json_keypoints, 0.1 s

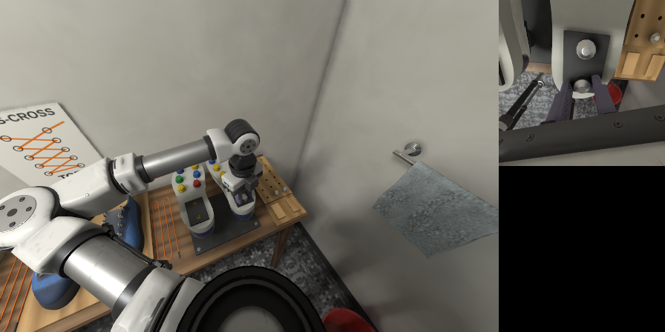R 569 26 176, 0 0 -100, 71 -71 0, 30. Base. Camera 251 2 640, 70 1 -72, 2 -100 0
{"arm": {"points": [570.0, 25.7, 296.4, 551.7, 43.4, 176.5, 587.2, 8.0, 176.3]}, "base": [0.0, 0.0, 0.000]}

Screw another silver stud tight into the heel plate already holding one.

{"arm": {"points": [569.9, 26.0, 296.4, 545.6, 33.4, 176.5, 593.3, 18.0, 176.3]}, "base": [-0.2, 0.0, 0.000]}
